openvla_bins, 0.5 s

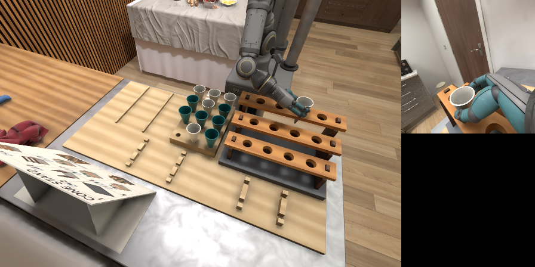R 325 -87 640, 88 25 41, 9 75 -65, 36, tips 12 13 105, 18 63 105, 3 61 105. Base. Camera 636, 1 -64 -77

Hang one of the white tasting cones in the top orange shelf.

123 124 123 128 128 128 174 129 120 128 128 137 128 128 138 128 128 128 128
